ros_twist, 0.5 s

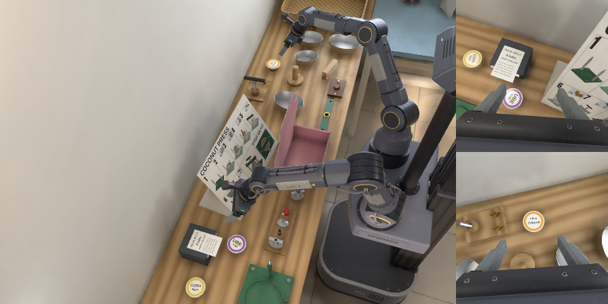R 609 -540 170, 44 -8 -90, -15 -99 2, 90. L 566 367 210, 51 14 -85, 26 -97 0, 90. Base. Camera 227 937 1464, 28 -51 -81, -93 -34 -10

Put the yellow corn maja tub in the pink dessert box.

right_twist: {linear: {x: 0.120, y: -0.036, z: -0.145}, angular: {x: 0.03, y: -0.17, z: 0.27}}
right_gripper: {position: 0.089}
left_twist: {linear: {x: 0.048, y: 0.224, z: -0.068}, angular: {x: 0.00, y: 0.00, z: 0.00}}
left_gripper: {position: 0.090}
cmd_vel: {linear: {x: 0.000, y: 0.000}, angular: {z: 0.000}}
